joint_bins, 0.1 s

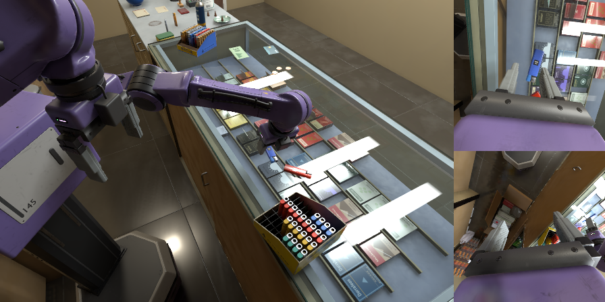R joints 139 8 83 67 83 138 -169, 423 13 301, 0 0 -100, 0 100 0, 94. L joints 115 -4 -21 35 40 -114 -21, 629 333 50, -23 27 -93, 77 64 0, 44. Torso joints 756. Camera 713 -196 610, -26 63 -74, 94 33 -5

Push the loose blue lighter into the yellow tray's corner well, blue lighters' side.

128 128 128 128 128 128 128 255 127 129 128 126 127 128 123 121 128
